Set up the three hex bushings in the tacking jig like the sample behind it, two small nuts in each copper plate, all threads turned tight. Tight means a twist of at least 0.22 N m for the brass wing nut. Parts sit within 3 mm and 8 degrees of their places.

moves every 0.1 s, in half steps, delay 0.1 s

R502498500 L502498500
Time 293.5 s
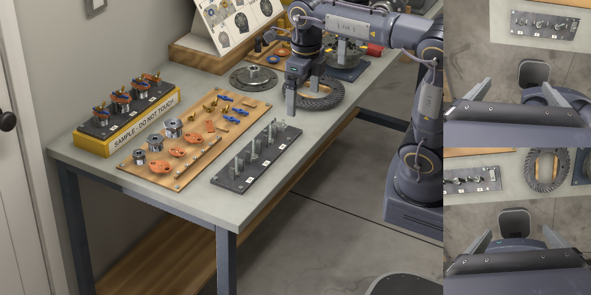C536 R581747692500600500552500586110e657672703 L542736613500600500552500586110e605674566

B501502505
B505508517
B510516534
R499500496 B514523549
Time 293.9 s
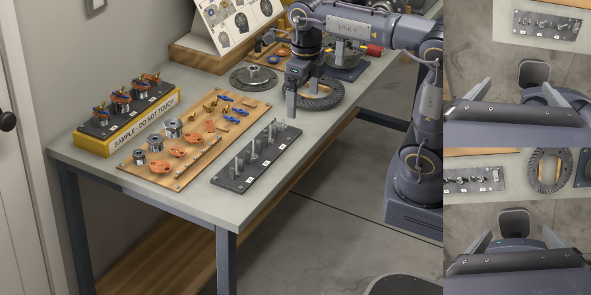C536 R577747689500600500549500587110e654672702 L541736609500600500549500587110e604674565

B516529561
B517531566
B518532569
B517530564
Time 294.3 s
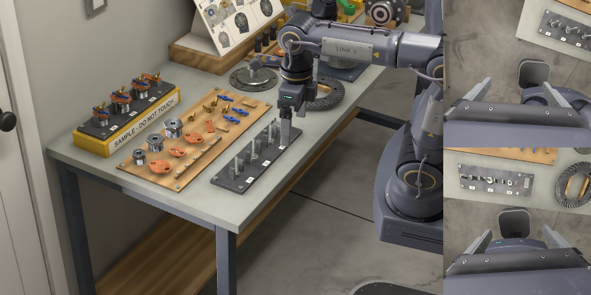C536 R555747666500600500532500595110e630672695 L534736580500600500532500595110e605674551

B515526555
B511520542
B507512527
B503505513
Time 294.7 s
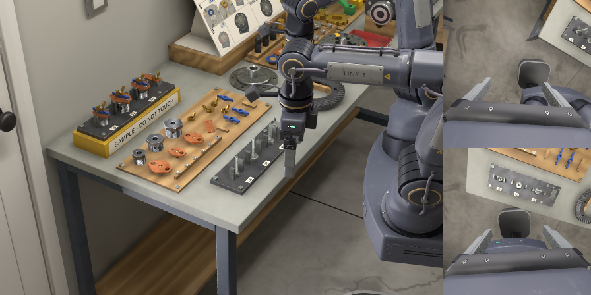C536 R541747646500600500518500598110e609672684 L532736558500600500518500598110e608674537

B505504512
B511508524
B518513541
B523518554
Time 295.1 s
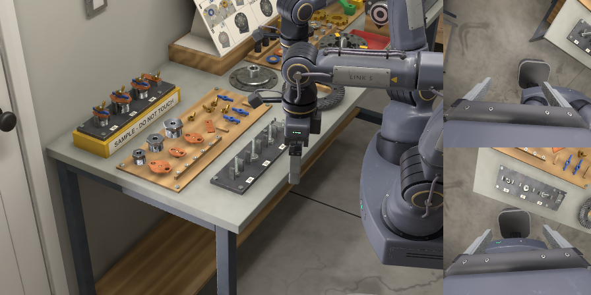C536 R537746640500600500513500599110e602672680 L533736552500600500513500599110e609674534

B526521562
B529523568
B528522567
B525520561
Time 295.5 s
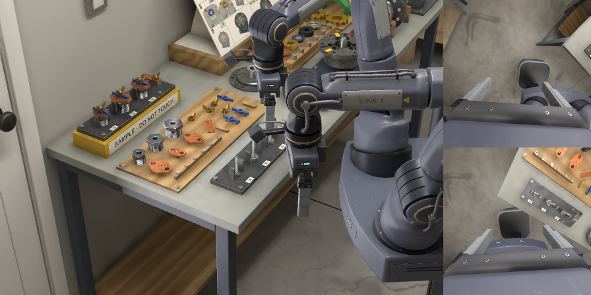C536 R519747611500600500492500600110e578672667 L534736524500600500492500600110e611674524

B521516551
B516512539
B509507522
hold
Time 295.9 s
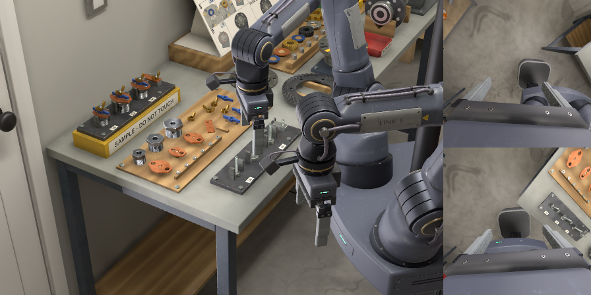C536 R511747590500600500478500598110e560672652 L538736506500600500478500598110e615674517

hold
hold
R500500500
hold
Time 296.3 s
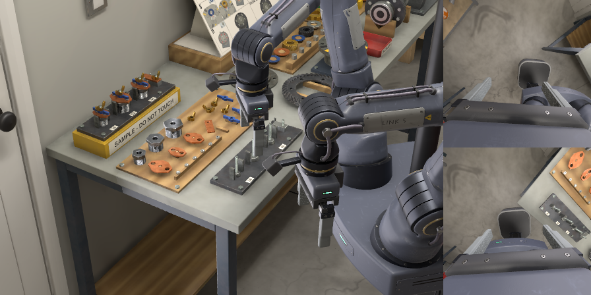C536 R511747590500600500477500597110e558672651 L538736506500600500478500597110e616674516

L502500500
hold
hold
R486508516500498500460
R467518532500496500460
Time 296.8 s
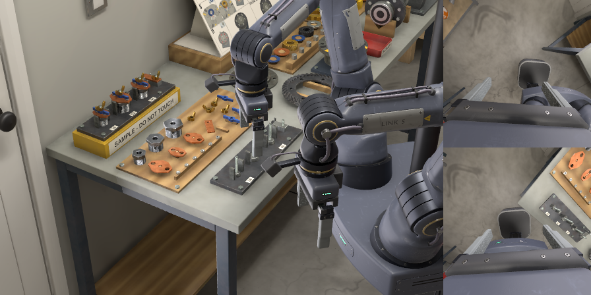C536 R511747590500600500477500597110e558672651 L538736506500600500478500597110e615674516

R446532549500494500460
R430540565500492500460
R421544571500492500460
R417546573500492502500
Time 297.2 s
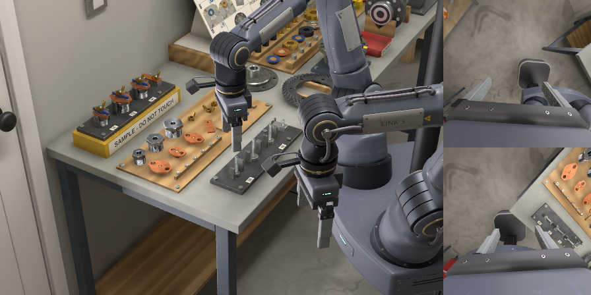C536 R498754601501600500473500596070e555673651 L538736506500600500478500597110e616674516

R417546573500492502500
R419546573500492502500
R421544571500492500500
R421544571500492500500
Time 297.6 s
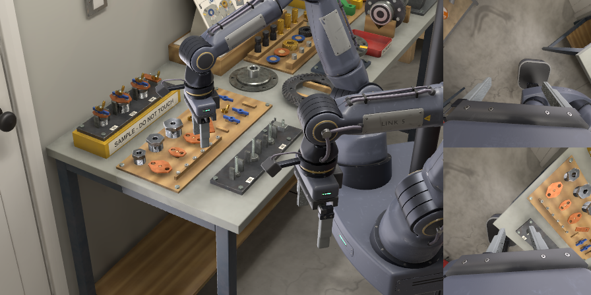C536 R480765617500600500467500594050e546676651 L538736506500600500478500597110e616674516

R419546573500492502500
R419546571500492502500
R419544571500492502500
R419544571502492502500
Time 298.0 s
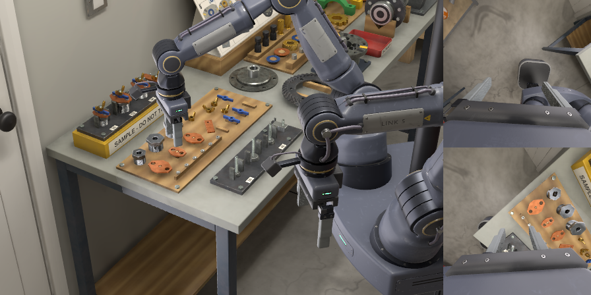C536 R462775632501600499461501592050e533683651 L538736506500600500478500597110e616674516

R419546571502490502500
R422546565500492502500
R430550561500494502500
R442554552500494500500
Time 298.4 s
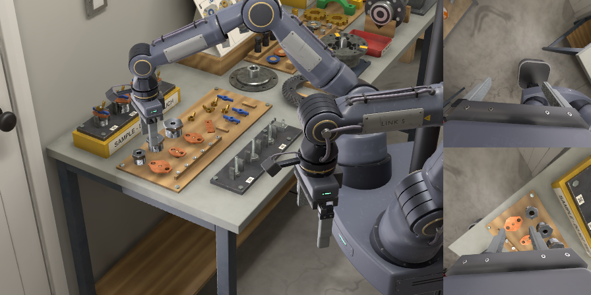C536 R446784646500600500456500590050e518696653 L538736506500600500478500597110e616674516

R463546531
R484534514500498502500
R495518503
R500506500
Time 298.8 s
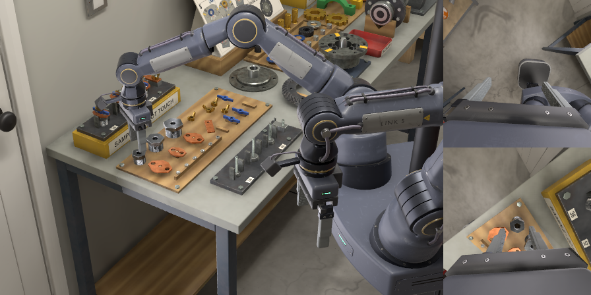C536 R437795654500600499453501588050e510707655 L538736506500600500478500597110e616674516

hold
hold
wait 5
R504496501
hold
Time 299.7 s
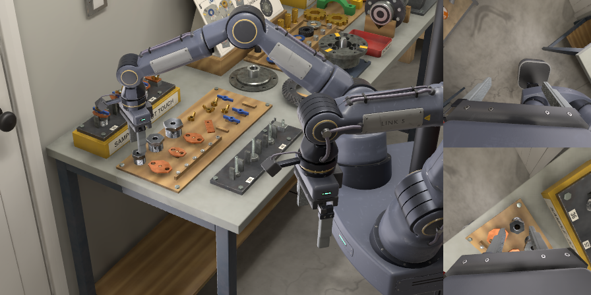C536 R437795654500600500453500588050e510707655 L538736506500600500478500597110e616674516

hold
hold
R502516500
R502532500
R502536500
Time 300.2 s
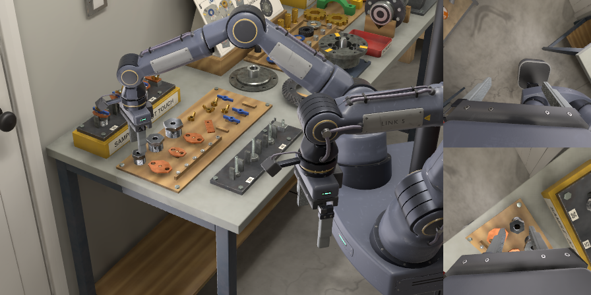C536 R437796654500600500453500588050e510708655 L538736506500600500478500597110e616674516

R502526500502502500500
R504516501
R502506500500500500500
R502502500
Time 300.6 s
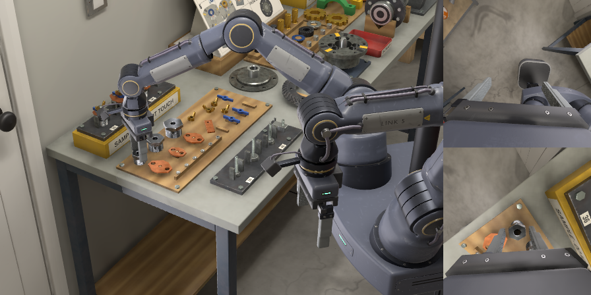C536 R437803654500600500454500589050e508710655 L538736506500600500478500597110e616674516

hold
R502498500500500500460
R502496500500500500460
R502498500500500500460
hold
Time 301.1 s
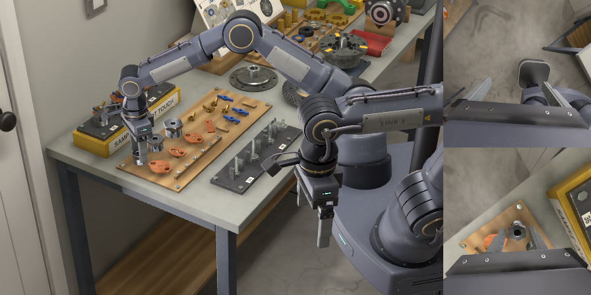C536 R437803654500600500453500588050e508710655 L538736506500600500478500597110e616674516

R502498500500500500460
R502498500500500500464
hold
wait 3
R502476500
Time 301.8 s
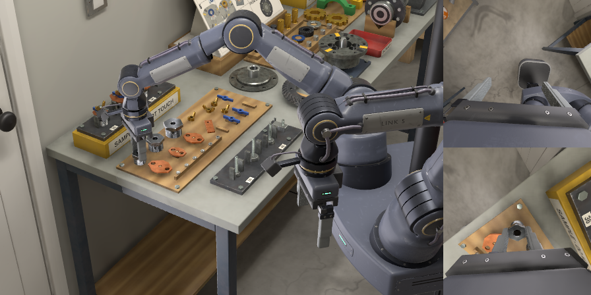C536 R437803654501600500453500588035e508711655 L538736506500600500478500597110e616674516

R504452499
R517426496
R536414491
R565422485
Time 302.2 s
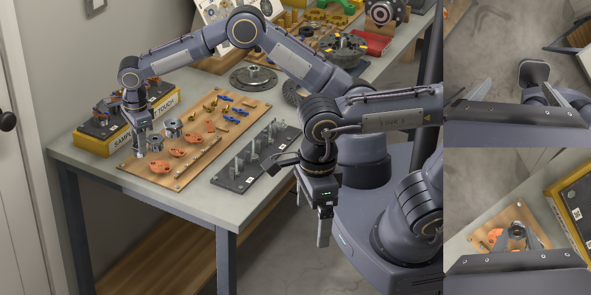C536 R438794653500600500453500589035e511706655 L538736506500600500478500597110e616674516

R590446479500500500500
R605472475
R609492474
R611500472
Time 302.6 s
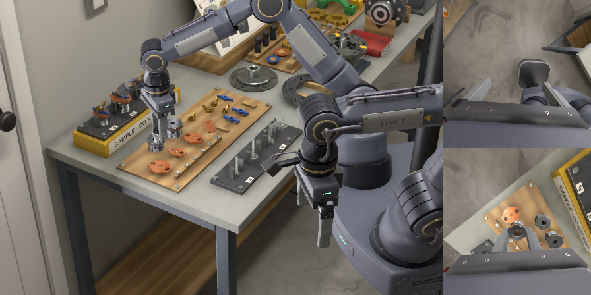C536 R456782649500600500453500588035e526689657 L538736506500600500478500597110e616674516

R611500472
R613500472
R609500474
R609500474
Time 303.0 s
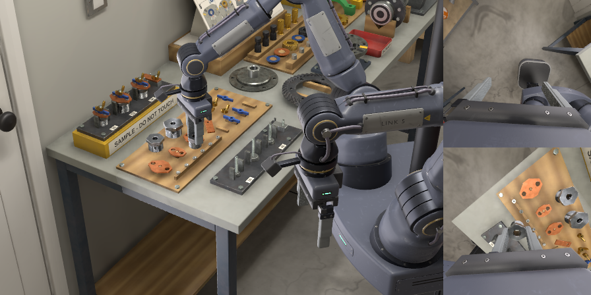C536 R479783643500600500453500589035e542679659 L538736506500600500478500597110e616674516

R600500476
R578508481
R552520487
R525540496
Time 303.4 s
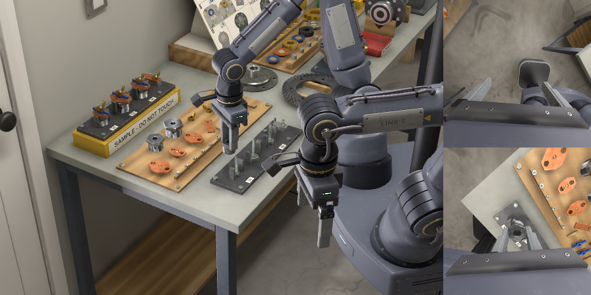C536 R500784638500600500453500588035e555675662 L538736506500600500478500597110e616674516

R510552499
R502546500
R502532500
R502516500
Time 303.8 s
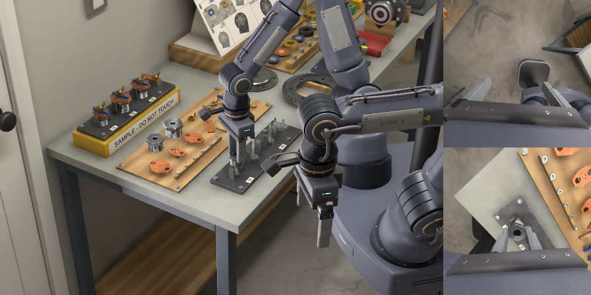C536 R503794637500600500453500588035e550676660 L538736506500600500478500597110e615674516

R502506500
hold
hold
hold
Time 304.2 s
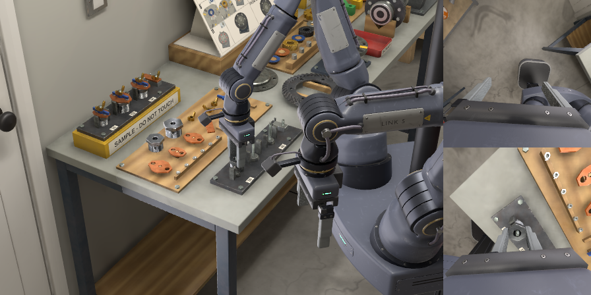C536 R503796637500600500453500588035e548677659 L538736506500600500478500597110e616674516

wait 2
R502500500
R504504503
R504508503
R502508502
R502508500
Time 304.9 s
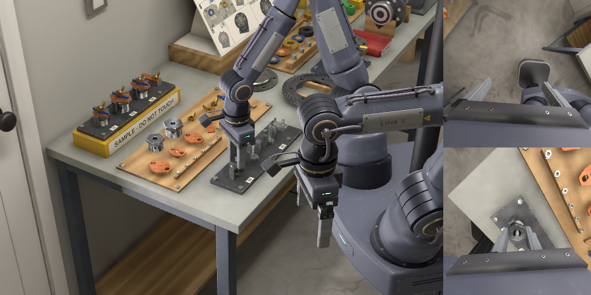C536 R504798637500600500453500588035e547677659 L538736506500600500478500597110e615674516

R502510500
R502510500
R502510500
R502510500
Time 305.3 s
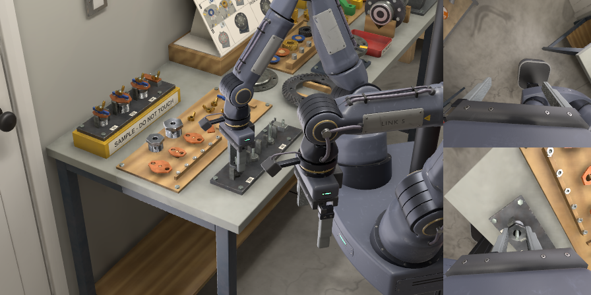C536 R504800637500600500453500588035e545678658 L538736506500600500478500597110e616674516

R502508500
R502504500500502502500
hold
R502498500500500500500
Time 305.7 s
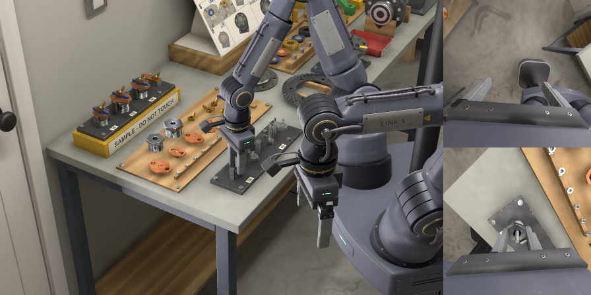C536 R504802637500600500454500589035e543679657 L538736506500600500478500597110e616674516

hold
hold
R502498500500500500511
hold
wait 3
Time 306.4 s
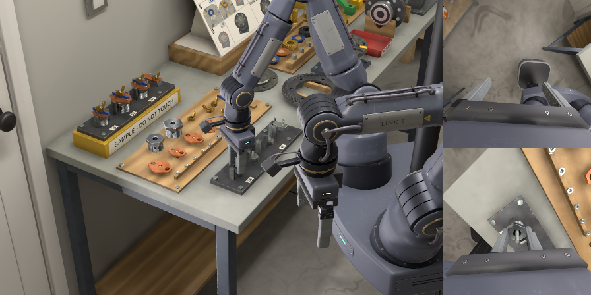C536 R504802637500600500454500589041e543679657 L538736506500600500478500597110e616674516

hold
R502488500
R502468500
R500446502
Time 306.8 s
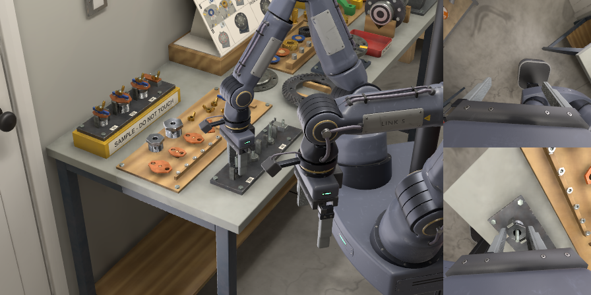C536 R504801637500600500454500589046e544678658 L538736506500600500478500597110e616674516

R497428506
R487432518500496500500
R470460536500492500500
R449484555500488500520
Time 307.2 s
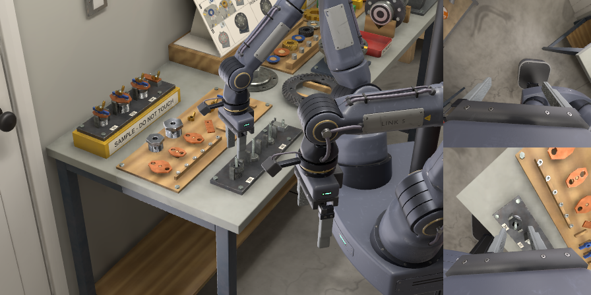C536 R502788639500600500453500588046e554675662 L538736506500600500478500597110e616674516

R437498572500486500500
R429504583500484500500
R427506584500484500500
R427506584500484500500
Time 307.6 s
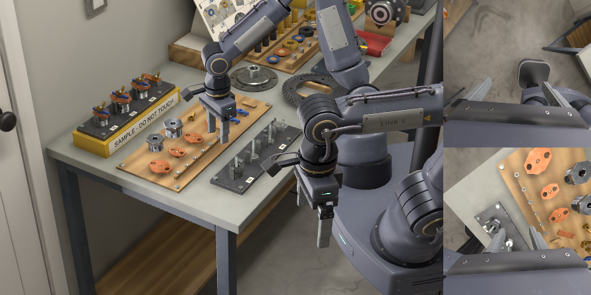C536 R489786653500600500444500583059e549678663 L538736506500600500478500597110e616674516

R427504584502482502500
R430504581502482502500
R427504582500482500500
R432510577500484500500
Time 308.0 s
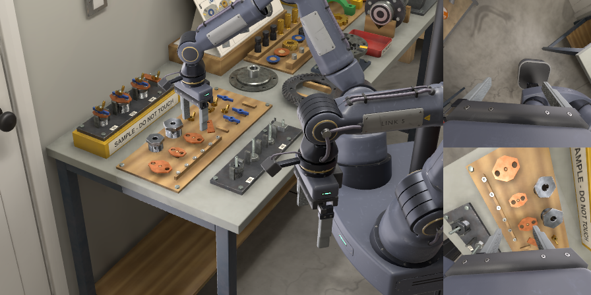C536 R473788672500600500434500575066e537685667 L538736506500600500478500597110e616674516

R442516568502486502500
R457520548502490502500
R476520529
R490516513500498500500
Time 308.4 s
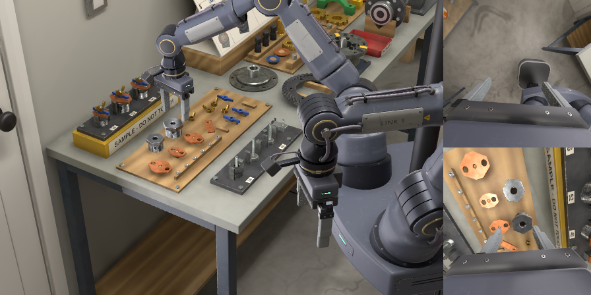C536 R460791686500600500426500568066e527694671 L538736506500600500478500597110e616674516

R497508504
hold
R502500498
hold
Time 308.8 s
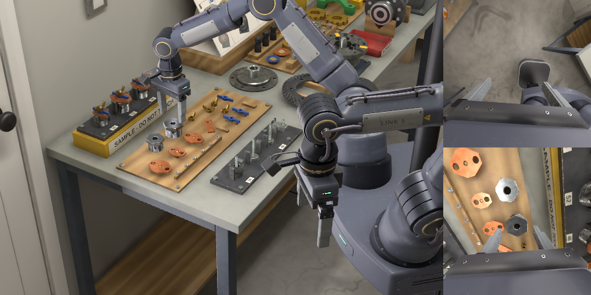C536 R458794688500600500426501567066e525697672 L538736506500600500478500597110e616674516

hold
R502498500
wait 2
R502516498
R500532498
R500534500
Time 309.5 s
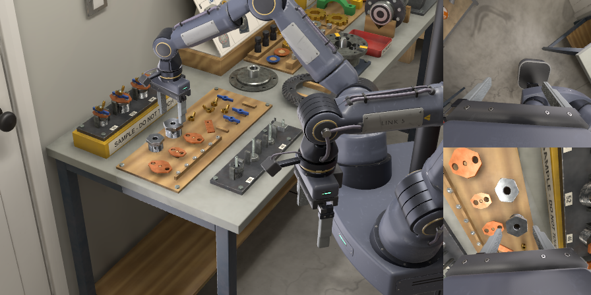C536 R458795688500600500426500567066e524697672 L538736506500600500478500597110e616674516

R502524500
R502514498
R502506500
R502500500
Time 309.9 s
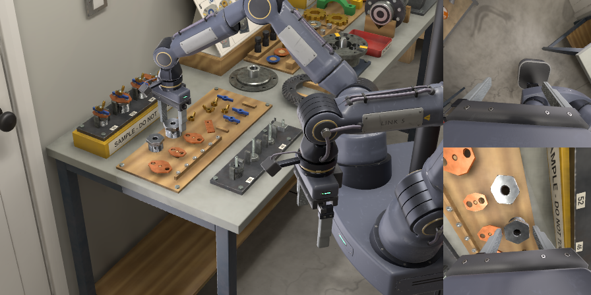C536 R458801688500600500426501567066e522700673 L538736506500600500478500597110e616674516

hold
R502498498500500502460
R502498500500500502460
R502498500500500500460
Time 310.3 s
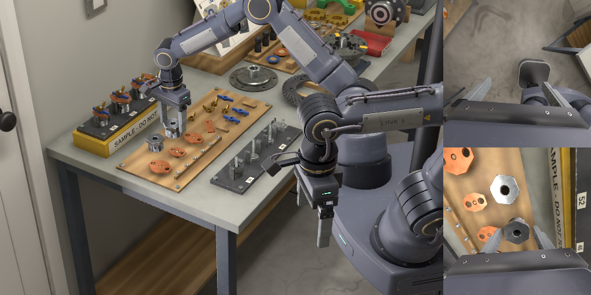C536 R458802688500600500426500567066e522700673 L538736506500600500478500597110e616674516

R500498500500500500460
R500498500500500500490
R500498500500500500490
R502498500500500500490
hold
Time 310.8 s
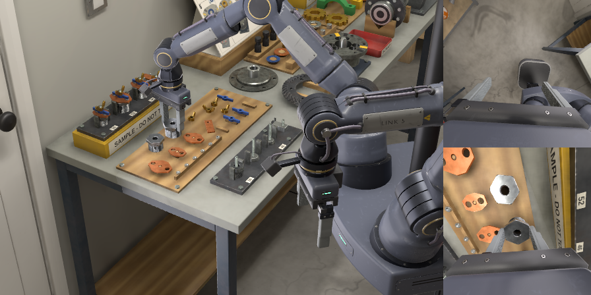C536 R458802688500600500426500567052e522700673 L538736506500600500478500597110e616674516

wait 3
R502478498
R505454497
R515426492502502500500
R531412484500504500500
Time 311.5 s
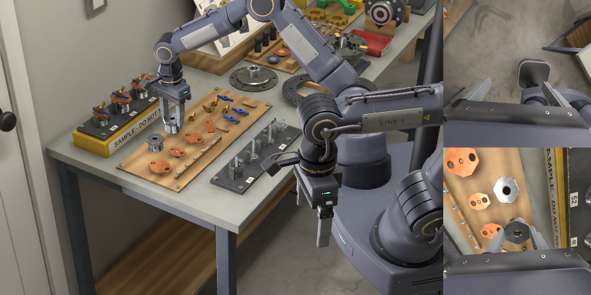C536 R458796688500600500426500567052e524698672 L538736506500600500478500597110e616674516

R555420470500510500500
R575442456500514500500
R590472451500516500500
R597488445500516500500
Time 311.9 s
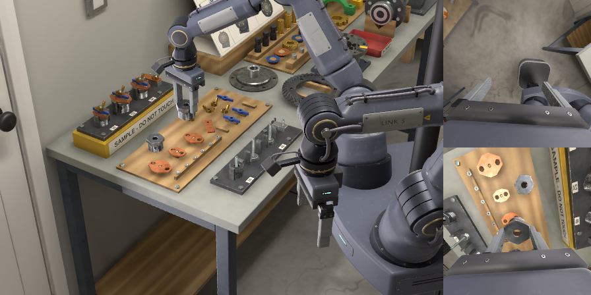C536 R471781680500600500431500573052e537686669 L538736506500600500478500597110e616674516

R599498446500516500500
R597498445500516500500
R599500444498518498500
R597498447498518498500
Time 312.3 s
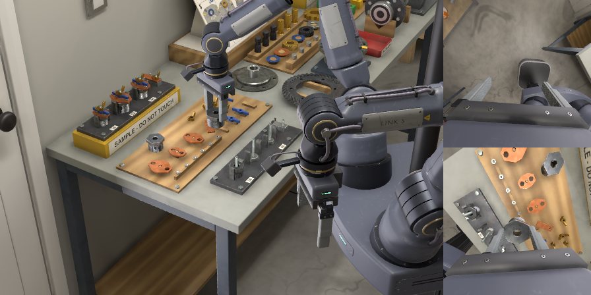C536 R492781669499600501441499581052e554677668 L538736506500600500478500597110e616674516

R594498449500516500500
R590500451500514500500
R568510461500512500500
R542522476
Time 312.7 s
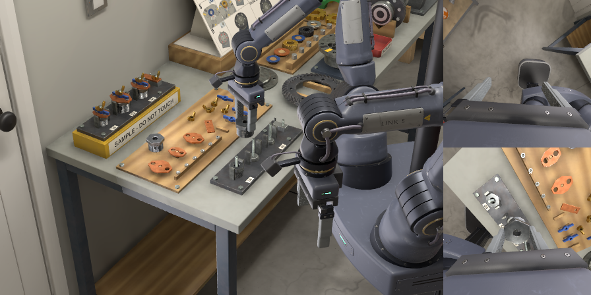C536 R509782659499600500450499587052e570674668 L538736506500600500478500597110e615674516

R520540491498504498500
R506550499
R502544500500500500500
R500526500
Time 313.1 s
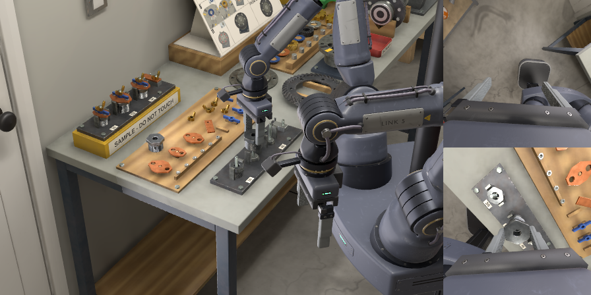C536 R515792656500600500453500589052e567674668 L538736506500600500478500597110e615674516

R502512500
R502506500
hold
hold
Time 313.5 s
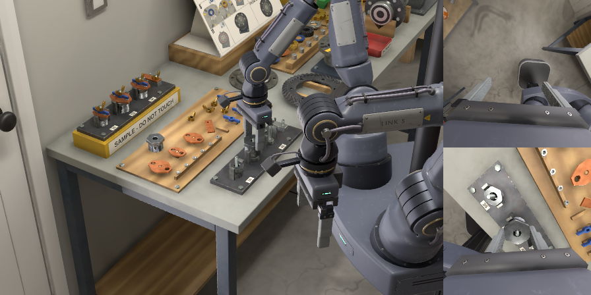C536 R515795656500600500453500588052e562675667 L538736506500600500478500597110e615674516

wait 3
R502498500
R502502500
R504506501
R504508501
R502510500
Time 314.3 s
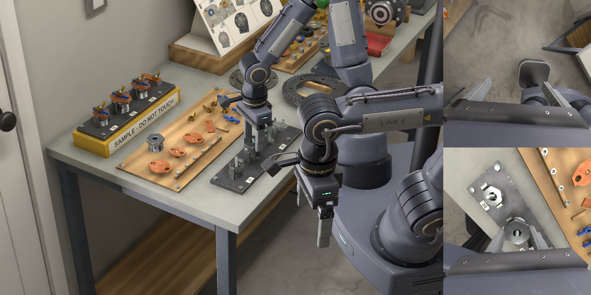C536 R515796656500600500453500588052e561675667 L538736506500600500478500597110e615674516

R502510500
R502508500
R502508500
R502508500
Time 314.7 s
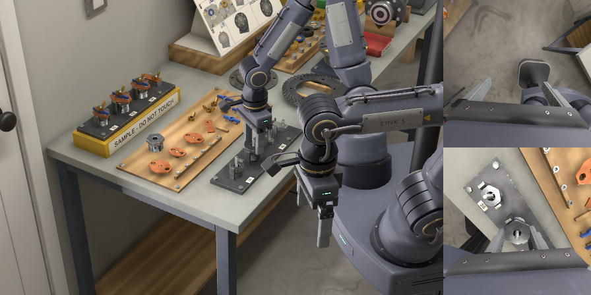C536 R515799656500600500453500588052e558675667 L538736506500600500478500597110e615674516

R502506500
R502502500
R502500500
hold
